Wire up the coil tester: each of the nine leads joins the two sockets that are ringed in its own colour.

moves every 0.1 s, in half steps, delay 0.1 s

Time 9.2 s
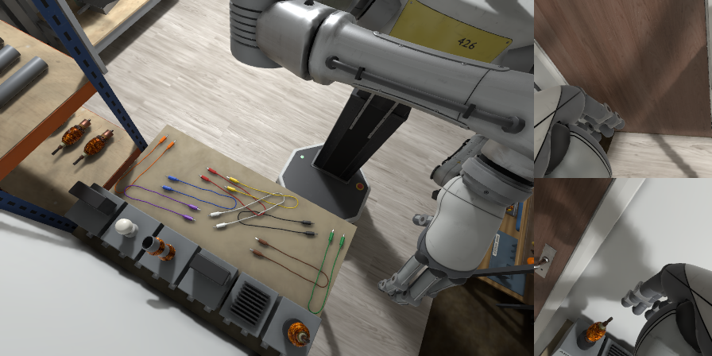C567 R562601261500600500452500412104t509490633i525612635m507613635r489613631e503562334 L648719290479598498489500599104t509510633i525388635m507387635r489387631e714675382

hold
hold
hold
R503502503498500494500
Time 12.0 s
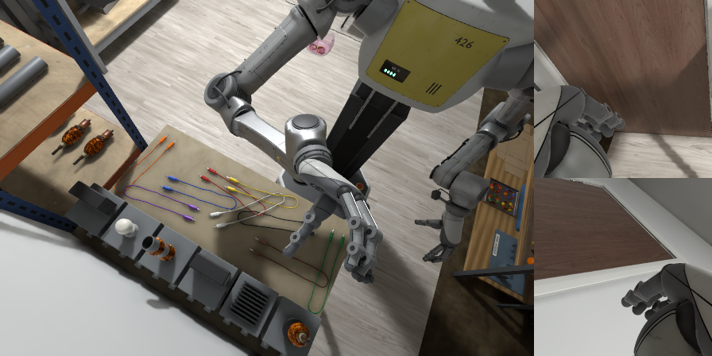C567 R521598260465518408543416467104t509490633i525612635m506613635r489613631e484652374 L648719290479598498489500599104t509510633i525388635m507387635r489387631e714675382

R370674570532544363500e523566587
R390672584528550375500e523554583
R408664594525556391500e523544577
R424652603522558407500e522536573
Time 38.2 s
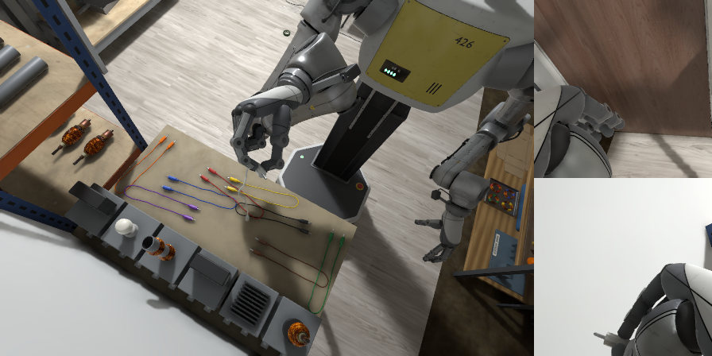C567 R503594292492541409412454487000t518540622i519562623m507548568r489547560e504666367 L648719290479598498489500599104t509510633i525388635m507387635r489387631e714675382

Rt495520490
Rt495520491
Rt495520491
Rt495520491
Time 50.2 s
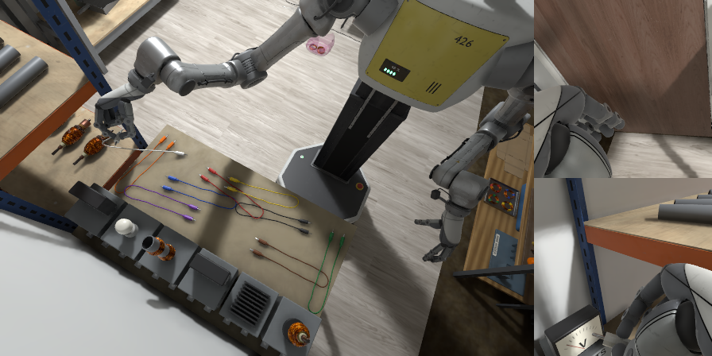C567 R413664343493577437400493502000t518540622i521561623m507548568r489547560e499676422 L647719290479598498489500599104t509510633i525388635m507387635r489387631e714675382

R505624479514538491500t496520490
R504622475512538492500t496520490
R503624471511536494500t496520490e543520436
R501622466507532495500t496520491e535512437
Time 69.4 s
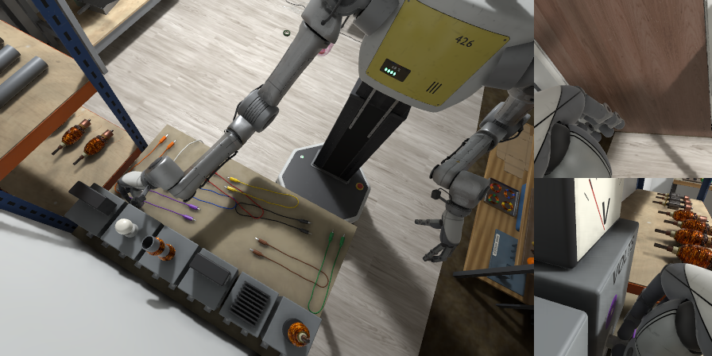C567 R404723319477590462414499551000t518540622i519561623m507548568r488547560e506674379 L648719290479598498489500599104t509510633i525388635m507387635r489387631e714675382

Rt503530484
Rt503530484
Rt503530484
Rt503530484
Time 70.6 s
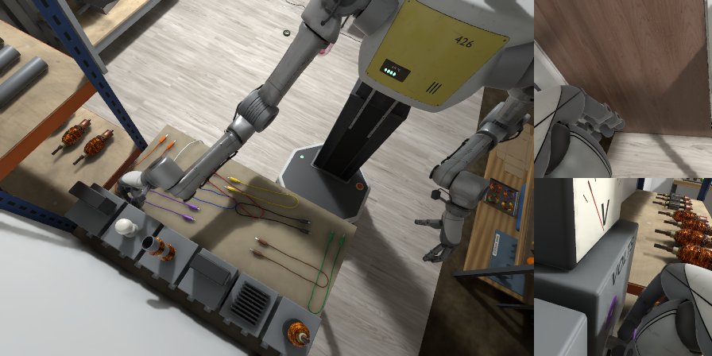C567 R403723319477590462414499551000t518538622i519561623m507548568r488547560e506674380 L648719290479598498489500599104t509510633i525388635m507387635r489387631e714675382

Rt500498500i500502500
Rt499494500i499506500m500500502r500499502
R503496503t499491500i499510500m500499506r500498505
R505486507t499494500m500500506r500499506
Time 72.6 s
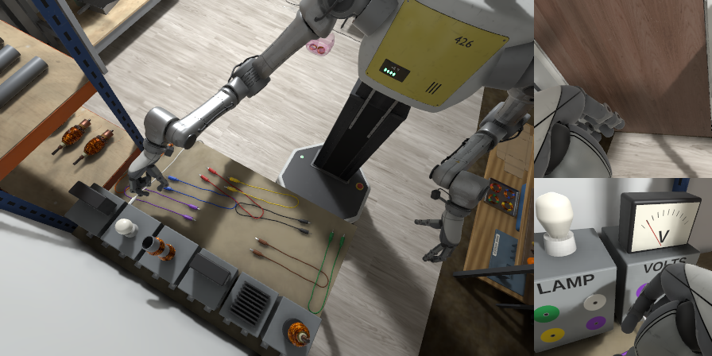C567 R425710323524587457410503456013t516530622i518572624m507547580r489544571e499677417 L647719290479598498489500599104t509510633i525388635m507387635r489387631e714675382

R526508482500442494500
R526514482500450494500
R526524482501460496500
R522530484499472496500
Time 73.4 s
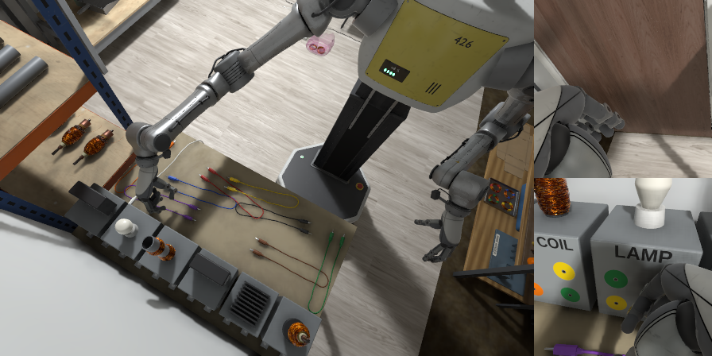C567 R435718317547585476445507417013t516530622i518572624m507547580r489544571e487666411 L647719290479598498489500599104t509510633i525388635m507387635r489387631e714675382

hold
Ri500499500
R506498498501496502500t501504500i501496500
R514500493502492506500t500504499i501495498
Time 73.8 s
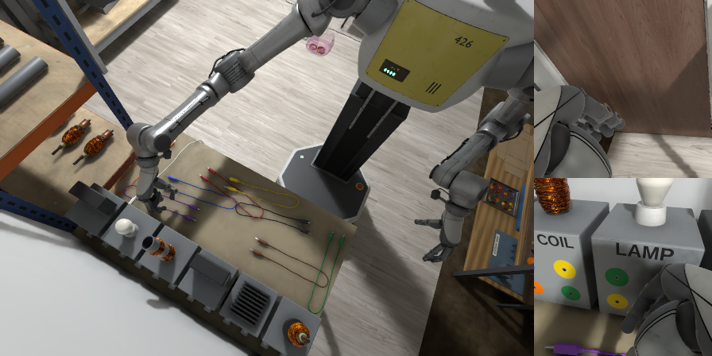C567 R435719317548585476445507417013t516530622i518571624m507547580r489544571e487666411 L647719290479598498489500599104t509510633i525388635m507387635r489387631e714675382

R527502486505488507500t500501500i500499500
R538504480506484511500t500502500i500498500
R543506476507480513500t501507498i501493498m500500499r500500499
R544508476505478513500t500499500i499500500m499500500r500499500
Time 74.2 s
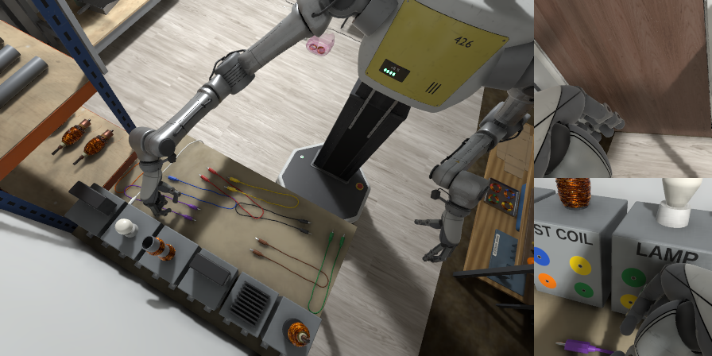C567 R439720314545587482452507413009t517533622i518568623m507547580r489544571e487667410 L647719290479598498489500599104t509510633i525388635m507387635r489387631e714675382

R544512476504478511500t500499501i500501501r500500501
R543516476504480511500t499498501m500500501r500500501
R532520482503486509500
R520526491502492506500t500501500
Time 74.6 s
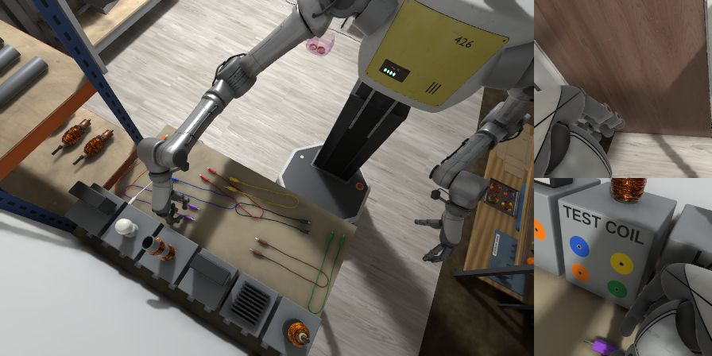C567 R448723309539592492465507407007t517534622i519567624m506547580r489543571e488668407 L647719290479598498489500599104t509510633i525388635m507387635r489387631e714675382

R508528497
R504526501
R503518501
hold
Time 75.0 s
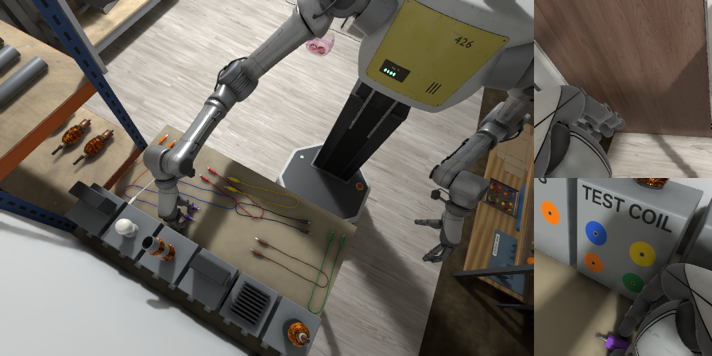C567 R450729308537593494468507406007t517535622i519567624m507547580r489544571e490669404 L647719290479598498489500599104t509510633i525388635m507387635r489387631e714675382

hold
R501502504500500500500
Ri500499499
Rt500504500i500495499
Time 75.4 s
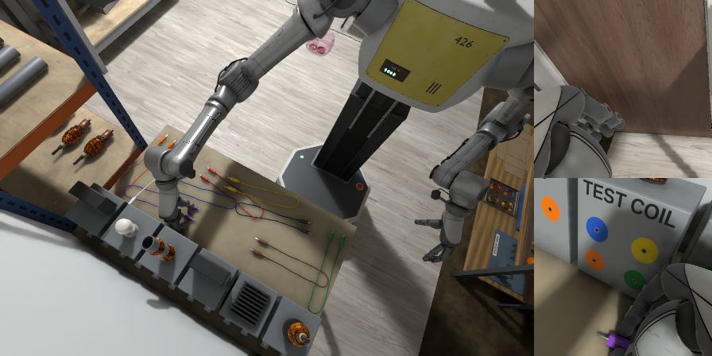C567 R450729308537593494468507406006t517535622i519567624m507547580r489544571e490669404 L648719290479598498489500599104t509510633i525388635m507387635r489387631e714675382

Rt501504500i500495500
Rt501504500
Rt501505500i501495500
Rt500501500i500498499
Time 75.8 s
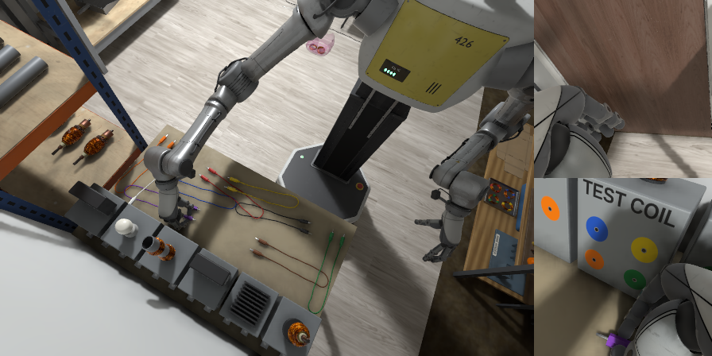C567 R450729308537593494468507406000t518539622i519564624m507547580r489544571e490669404 L648719290479598498489500599104t509510633i525388635m507387635r489387631e714675382

Rt501509496i502490494m500500498r500500498
Rt501517492i503483489m500500496r500500497
Rt502520491i504481489r500500497
Rt502518492i502483491m500500497r500500497
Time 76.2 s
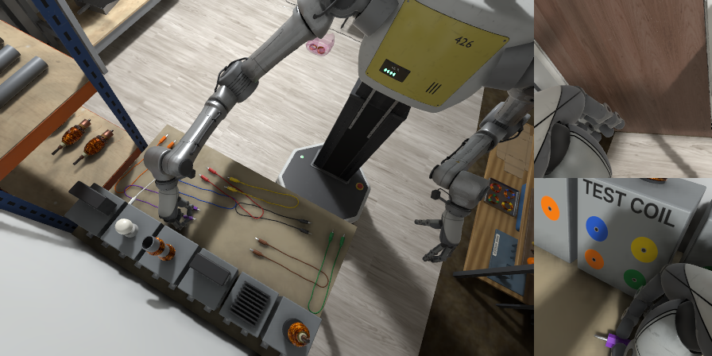C567 R450729308537593494468507405000t518540622i524561623m507547577r489544569e490669404 L647719290479598498489500599104t509510633i525388635m507387635r489387631e714675382

Rt502519491i499483490m500500497r500500497
Rt502520491i503482490m500500497r500500497
Rt502521490i504481489m500500497r500500497
Rt503521490m500500497r500501497
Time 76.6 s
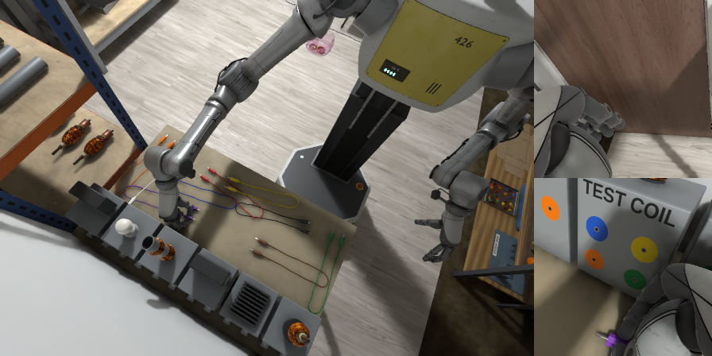C567 R450729308537593494468507405000t518540622i520561623m507547574r489544566e490669404 L648719290479598498489500599104t509510633i525388635m507387635r489387631e714675382

Rt503521490m500500497r500501497
Rt502521490m500500497r500501497
Rt502521490m500500497
Rt503521490m500501498r500501498
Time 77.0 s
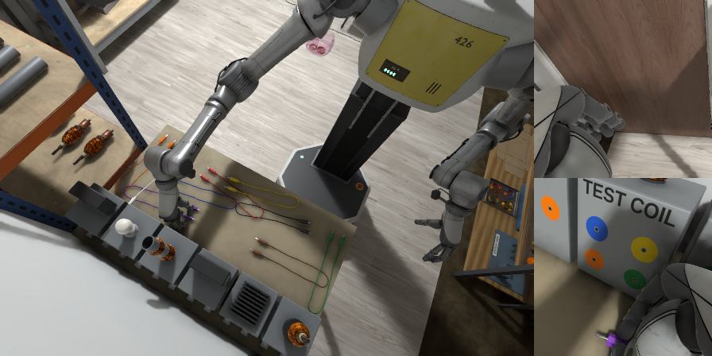C567 R450729308537593494468507405000t518540622i519561623m507547570r489545562e490669404 L648719290479598498489500599104t509510633i525388635m507387635r489387631e714675382

Rt503521490m500501498
R501498502t503521490m500501499r500502499
R497484503498500501500t503521490
R491470505t503521490
R484454510496504501500t502515493i502486493m500501499
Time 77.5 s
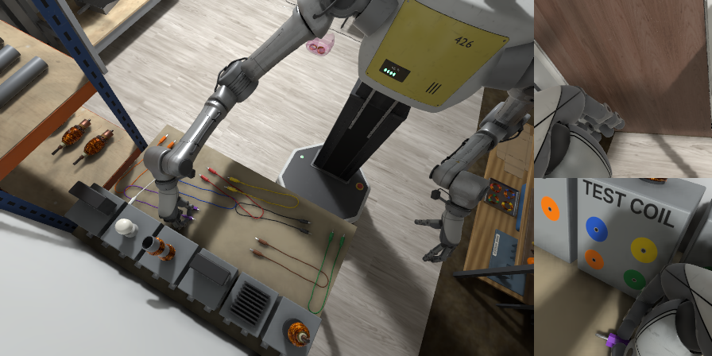C567 R450729308537593494468507405000t518540622i519561623m507548568r489547560e490669404 L647719290479598498489500599104t509510633i525388635m507387635r489387631e714675382

R481448513496510501500t501510496i501492497r500500499
R478454516496524501500t501509496
R481464517496538499500
R483474519497550499500t502511496i502491496r500500501
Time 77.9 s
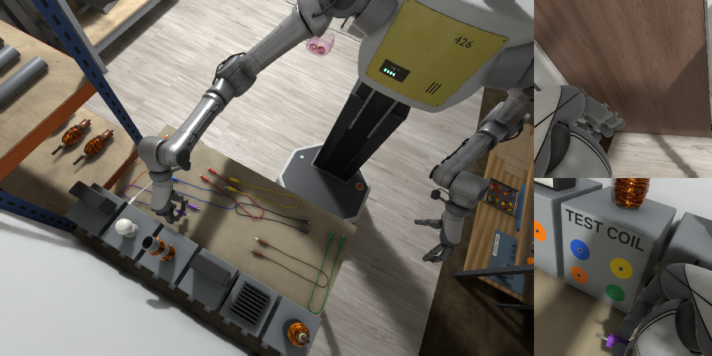C567 R446720310536593489461505408000t518540622i519562623m507549567r489547559e488668409 L647719290479598498489500599104t509510633i525388635m507387635r489387631e714675382

R483476519498554501500t502513495i502489495
R481476519496558501500t502515493i502487493m500499501
R482478521496558501500t502517492i502485492
R484484521499558503500t503519491i504483491
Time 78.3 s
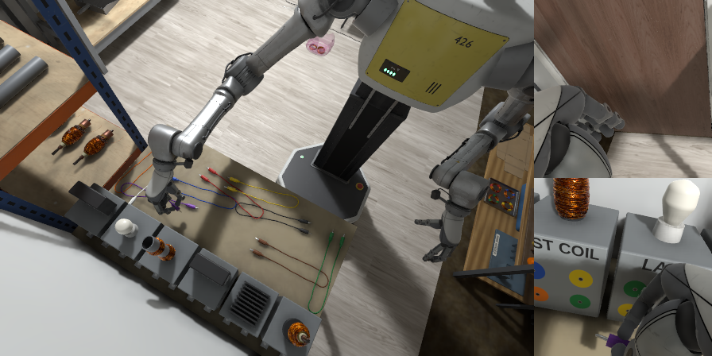C567 R441714313529592475430503429000t518540622i519562623m507549567r489547560e496674415 L647719290479598498489500599104t509510633i525388635m507387635r489387631e714675382

R483488519499558503500t503521490i504481489
R485496518499558503500t503521489
R485500518501558502500t503521489
R485506518501558502500t503521489
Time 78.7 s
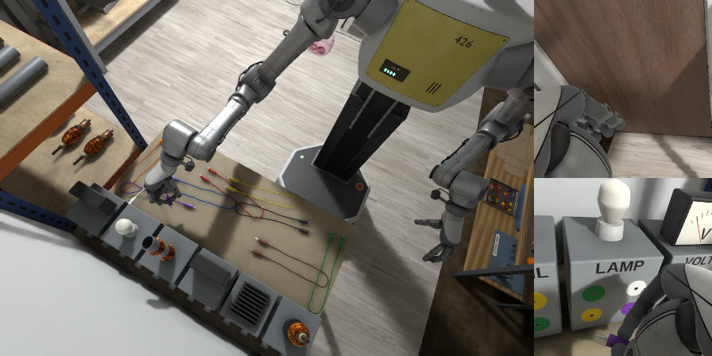C567 R437712317516592464407501462000t518540622i519561623m507548568r489547560e507682413 L647719290479598498489500599104t509510633i525388635m507387635r489387631e714675382

R483510517501558502500t503521490
R484516516501558502500t503521490
R484518514501558502500t503521490
R484520510501556502500t503521490
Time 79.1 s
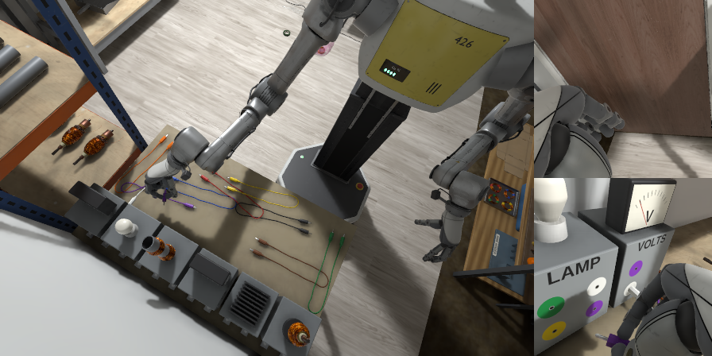C567 R432714321500592460400501502000t518540622i519561623m507548568r489547560e517686403 L647719290479598498489500599104t509510633i525388635m507387635r489387631e714675382

R482522504501550502500t503521490e514494444
R478528486503538501500t503521490e490486453
R475534473502524499500t503519491i503484491
R479530469500512500500t503520490i503483490
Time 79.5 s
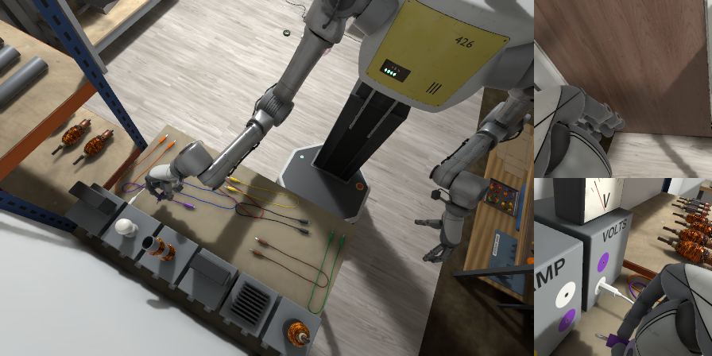C567 R428719321486592463407500536000t518540622i519561623m507548568r489547560e520686393 L648719290479598498489500599104t509510633i525388635m507387635r489387631e714675382

R487522475t503521490i504482490
R495508487501500502500t503521490
R499500498t503519491i503484491
Rt502513494i502490495m500501499r500500499
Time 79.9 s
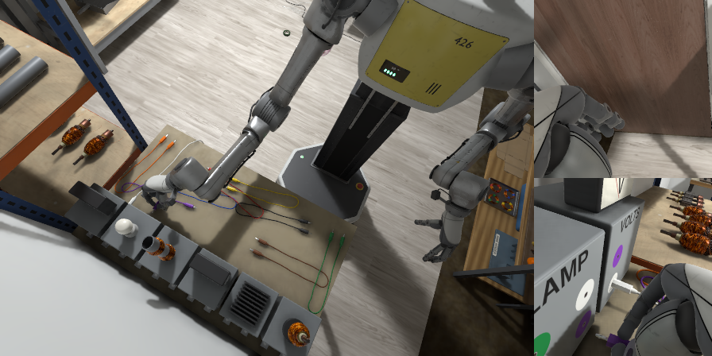C567 R424724316484592464409500541000t518540622i519561623m507548568r489547560e517683387 L647719290479598498489500599104t509510633i525388635m507387635r489387631e714675382

Rt501510496i501493497
hold
hold
hold
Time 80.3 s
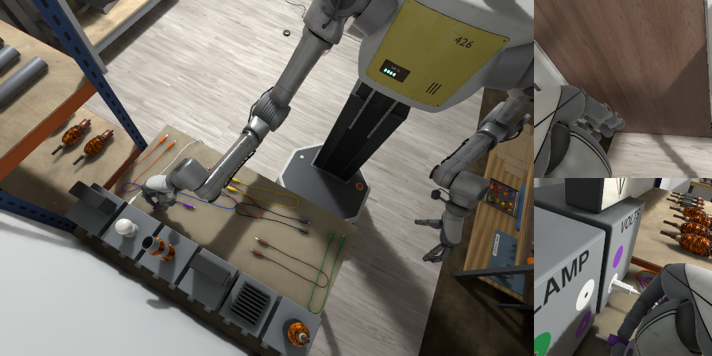C567 R424724316484592464409500541000t518540622i519562623m507549567r489547559e517683387 L648719290479598498489500599104t509510633i525388635m507387635r489387631e714675382

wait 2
R499498496500508500500
R495498493500514500500
R494496489502516499500
R495498491502514499500
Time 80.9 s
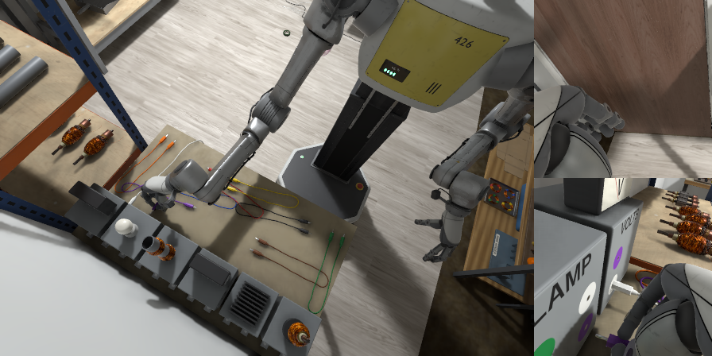C567 R423723315482592465411500545000t518540622i519562623m507549567r489547559e517682384 L648719290479598498489500599104t509510633i525388635m507387635r489387631e714675382

R497496491500510500500
R498498494
R497496497
R497498497
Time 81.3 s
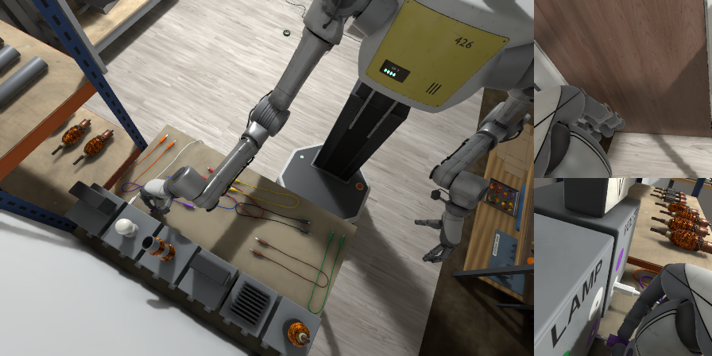C567 R422723313480592467414500551000t518540622i519562623m507549567r489547559e516680380 L648719290479598498489500599104t509510633i525388635m507387635r489387631e714675382

R497500497
R498498494
hold
hold
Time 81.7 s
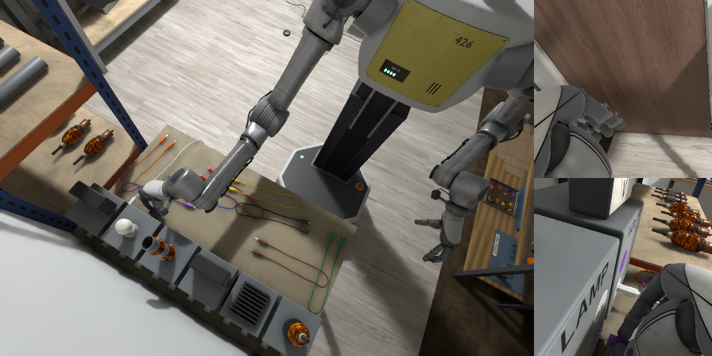C567 R421723312480592467414500551000t518540622i519562623m507549567r489547559e515679379 L648719290479598498489500599104t509510633i525388635m507387635r489387631e714675382

Rt502511495i502492497m500499501r500500501
Rt501510495i501493497
R500498500t502512494i502491496
R499498498t502513494i502489495
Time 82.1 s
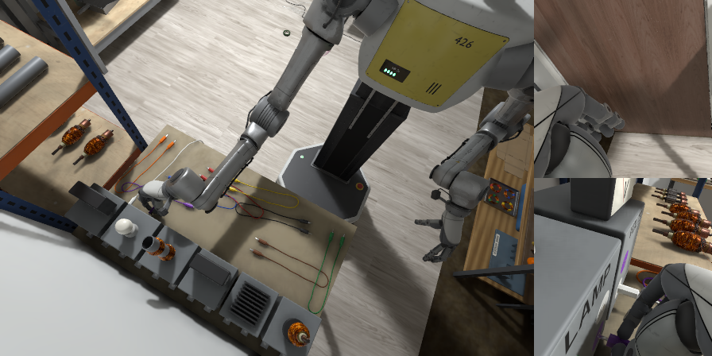C567 R421723312480592467414500551000t518540622i519562623m507548568r489547560e515679379 L648719290479598498489500599104t509510633i525388635m507387635r489387631e714675382

R496498495t502514494i502489495
R495498493t502517492i502486493
R494498489t503520490i503483491
R493498487t503523489i503481489
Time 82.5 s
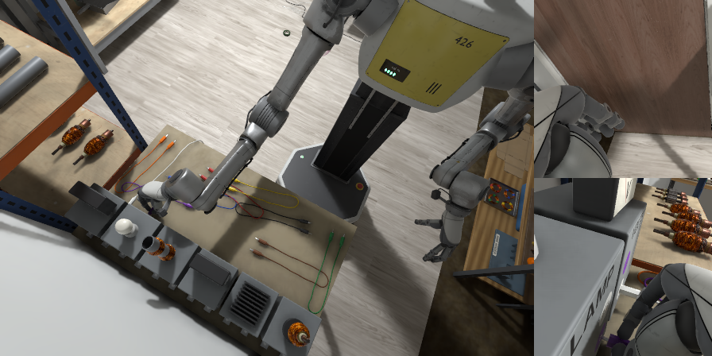C567 R421723311480592467414500551000t518540622i519561623m507548568r489547560e515678378 L648719290479598498489500599104t509510633i525388635m507387635r489387631e714675382

R493498487t504525487i505479487
R491498482t504528485i505476485
R489498481t504529484i505475484
R492498484t504529484
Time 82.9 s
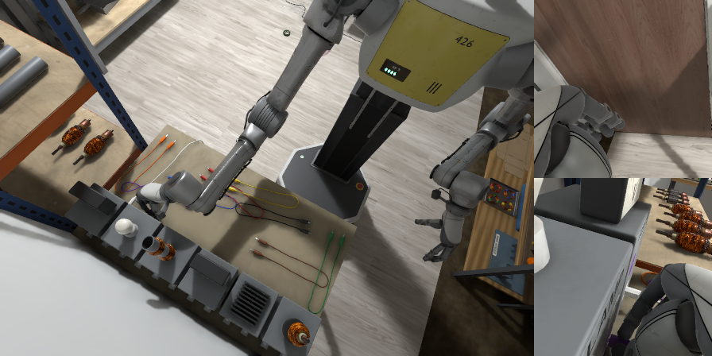C567 R420723309480592467414500551000t518540622i519561623m507548568r489547560e514677376 L648719290479598498489500599104t509510633i525388635m507387635r489387631e714675382

Rt504529485i506475482
Rt504529485
Rt504529485
R494498489t502522490i504480488
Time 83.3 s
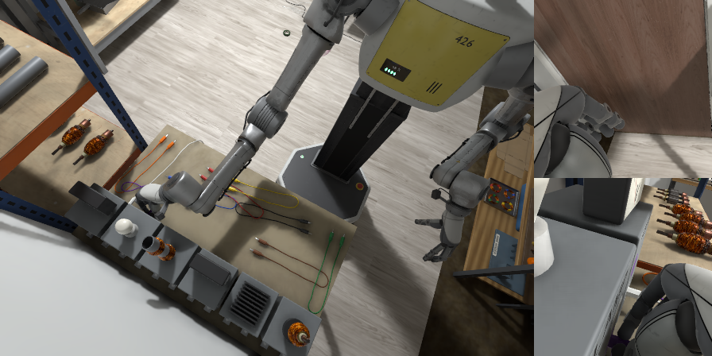C567 R420723309480592467414500552000t518540622i519561623m507548568r489547560e513676375 L648719290479598498489500599104t509510633i525388635m507387635r489387631e714675382

R496498495t501508498i502493497
R500498500t500499500i500501500
R502500499500500500500
R503500501t500499500i499501500
R503500501t500499500i500501500
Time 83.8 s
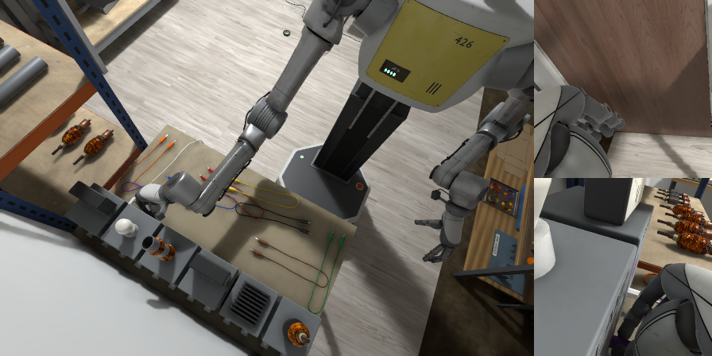C567 R420723309480592467414500551001t518538622i519563623m507548568r489547560e514677376 L648719290479598498489500599104t509510633i525388635m507387635r489387631e714675382

Rt500497500i500503500
Rt499492500i499508500m500499504r500499503
R501496504i498510500m500499507r500497506
R505482509i499506500m500498508r500497507
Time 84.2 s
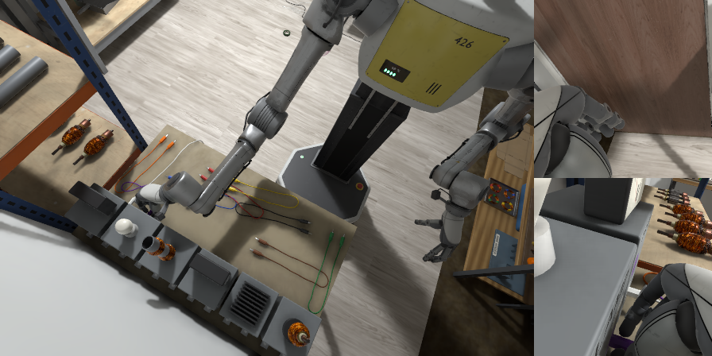C567 R420723309480592467414500551008t517534622i519568623m507548570r489546562e514677376 L648719290479598498489500599104t509510633i525388635m507387635r489387631e714675382

R508468516i500502501m500500507r500498507
R516452528i500499501m500500505
R520444539500498500500r500500503
R524444543498484501500m500500502e512524551
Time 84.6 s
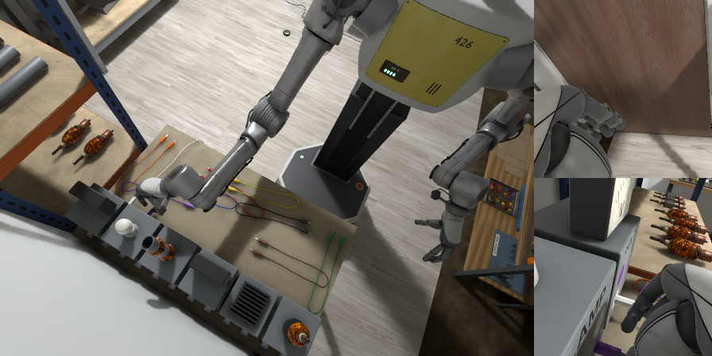C567 R422716313480592467414500551013t516530622i518572624m507547579r489543570e516679378 L648719290479598498489500599104t509510633i525388635m507387635r489387631e714675382

R525454540498466501500r500500501
R521472531496452501500
R517486519494444500500
R512496511494442500500
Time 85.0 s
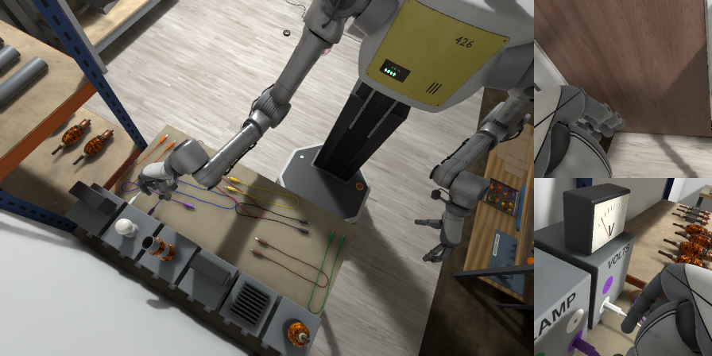C567 R427709320488591461404500529013t516530622i518571624m507547580r489544571e518684391 L648719290479598498489500599104t509510633i525388635m507387635r489387631e714675382

R511498507494440500500e467500582
R511500507494440500500e459490582
R512500509494440500500
R509500507493440498500
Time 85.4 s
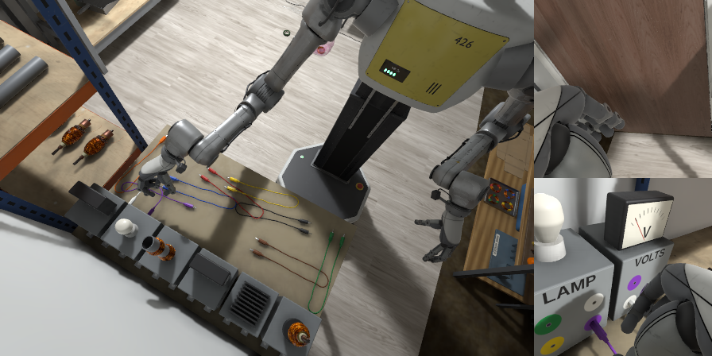C567 R430709320506590457401500487013t516530622i518571624m507547580r489543571e513685407 L647719290479598498489500599104t509510633i525388635m507387635r489387631e714675382

R511502507492440496500
R511502507492440496500
R510502505492440496500
R508502506494444496500
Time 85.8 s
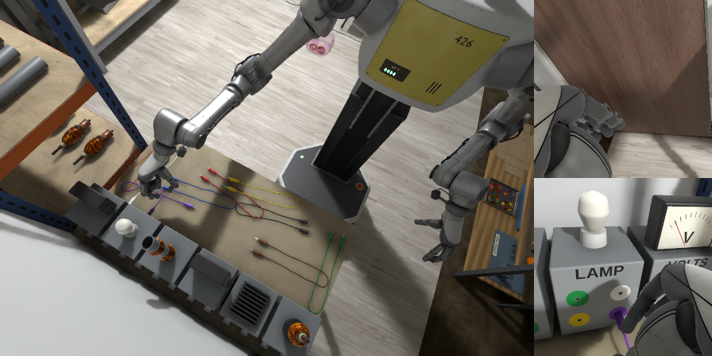C567 R433709322525588460415500448013t516530622i518571624m507547580r489543571e502678420 L647719290479598498489500599104t509510633i525388635m507387635r489387631e714675382

R508504506496450495500
R508502504496454495500
R509504501497456497500
R509508501497458497500
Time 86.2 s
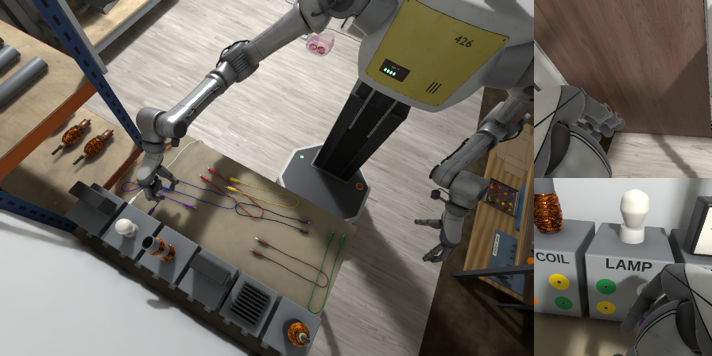C567 R436711322540586469438500422013t516530622i518571624m507547580r489543571e490669424 L647719290479598498489500599104t509510633i525388635m507387635r489387631e714675382

R513512500497462497500
R515518499499470496500
R516524498499478496500
R514522497499486498500
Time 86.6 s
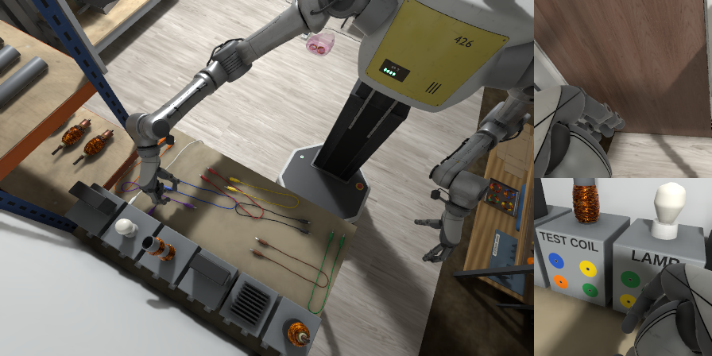C567 R439714323548585478459500409013t516530622i518571624m507547580r489543571e484664420 L647719290479598498489500599104t509510633i525388635m507387635r489387631e714675382

R510518499
hold
R503502501
hold
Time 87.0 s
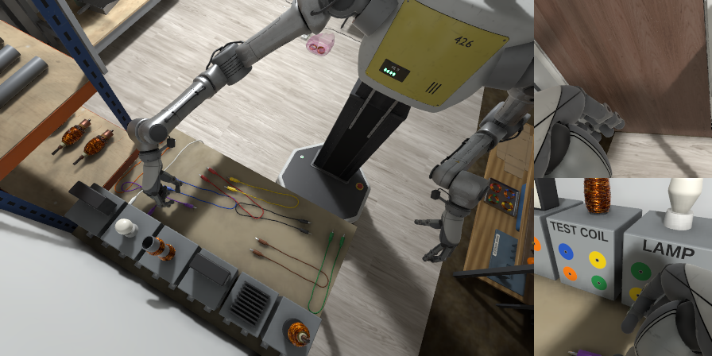C567 R440718322550585480463500407013t516530622i518571624m507547580r489543571e484664417 L647719290479598498489500599104t509510633i525388635m507387635r489387631e714675382

hold
R517498494500498500500t500501500i500498500
R532498489500494500500t501504500i501495500
R543506485501494502500t500507498i501492497m500500499r500500499
R541514485501494502500t500501500i500499500m500500501r500500501
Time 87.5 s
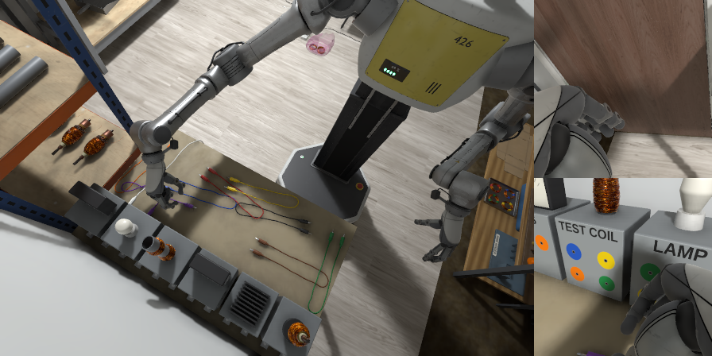C567 R444718321550585481465500406009t517532622i518568624m507547580r489543571e485665417 L647719290479598498489500599104t509510633i525388635m507387635r489387631e714675382

R530524489t500501500i500500501
R513530495t500507499i501493498m500500499r500500499
R504532501t500500501i500499500m500501500r500500499
R503530501t500499501i500501500r500500499
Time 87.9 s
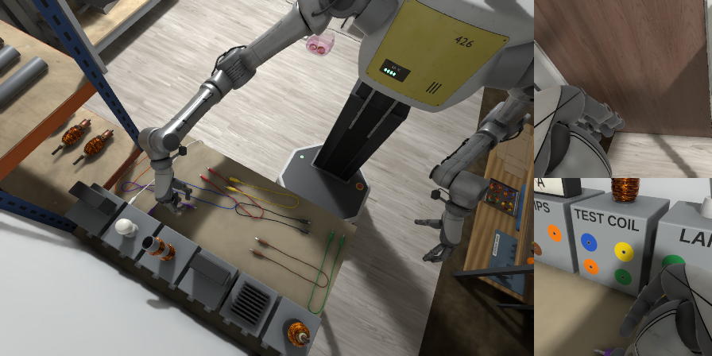C567 R448724319550585483467500406002t518537621i519563622m507547579r489544571e488667416 L647719290479598498489500599104t509510633i525388635m507387635r489387631e714675382

R503528501r500500501
R503524501
R503514501
hold
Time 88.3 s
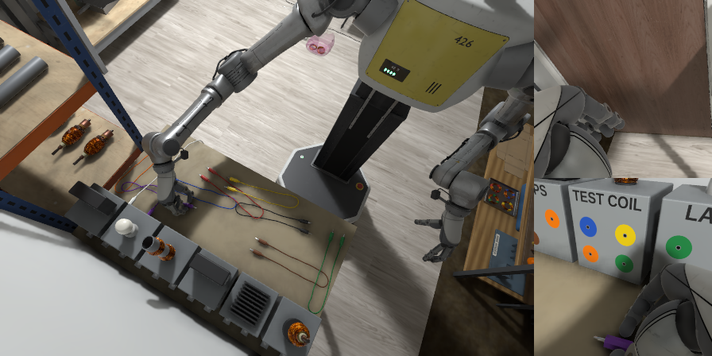C567 R449730319550585483467500406006t517535622i519567623m507548580r489543571e489668413 L647719290479598498489500599104t509510633i525388635m507387635r489387631e714675382

hold
Rt500502500i500499500
Rt501505500i500495500
hold
Rt501505500i501495500
Rt500503499i500497499
